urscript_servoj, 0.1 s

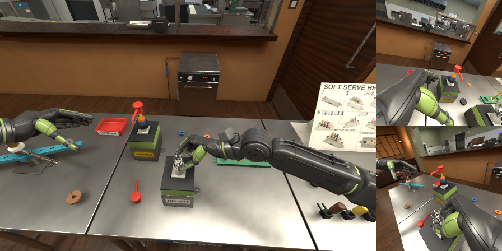R joints 66 34 -77 115 78 -39 54, 365 92 1032, -44 61 -66, 79 61 3, 9, tips 15 31 124, 15 65 125, 6 45 63, -10 42 56, -22 42 50. L joints 89 116 -87 125 118 -36 32, 363 374 1115, 25 -73 -64, -95 -33 0, 96, tips 15 12 123, 21 -106 124, 4 -106 125, -13 -107 122, -28 -104 102. Torso joints 461. Base. Head 11 43. Camera 103 17 1436, 72 13 -68, 18 -98 0
servoj([1.1548, 0.5891, -1.3369, 2.0062, 1.3546, -0.6734, 0.9495]) # right
rq_move(232) # right
set_thumb([0.015, 0.031, 0.124]) # right
set_index([0.015, 0.065, 0.125]) # right
set_middle([0.006, 0.045, 0.063]) # right
set_ring([-0.010, 0.042, 0.056]) # right
set_little([-0.022, 0.042, 0.050]) # right
servoj([1.5568, 2.0253, -1.5243, 2.1764, 2.0548, -0.6330, 0.5635]) # left
rq_move(0) # left
set_thumb([0.015, 0.012, 0.123]) # left
set_index([0.021, -0.106, 0.124]) # left
set_middle([0.004, -0.106, 0.125]) # left
set_ring([-0.013, -0.107, 0.122]) # left
set_little([-0.028, -0.104, 0.102]) # left
set_torso([0.461])
set_base([0.000, 0.000, 0.0000])
set_head([0.1839, 0.7456])

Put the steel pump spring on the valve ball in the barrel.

rq_move(233) # right
set_thumb([0.016, 0.030, 0.124]) # right
set_index([0.015, 0.066, 0.125]) # right
set_ring([-0.010, 0.043, 0.056]) # right
